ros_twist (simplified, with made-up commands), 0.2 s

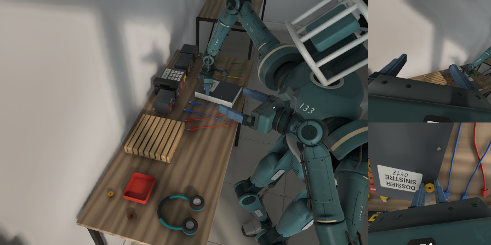R 214 -563 54, 1 0 -100, 30 95 0, 23. L 367 67 557, 57 -82 -7, -82 -55 -17, 110. Base. Camera 664 637 1112, -18 -68 -71, -96 28 -2

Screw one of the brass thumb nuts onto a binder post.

right_twist: {linear: {x: -0.004, y: 0.003, z: 0.000}, angular: {x: 0.01, y: 0.01, z: 0.50}}
right_gripper: {position: 0.038}
left_twist: {linear: {x: 0.000, y: 0.000, z: 0.000}, angular: {x: 0.00, y: 0.00, z: 0.00}}
left_gripper: {position: 0.110}
cmd_vel: {linear: {x: 0.000, y: 0.000}, angular: {z: 0.00}}
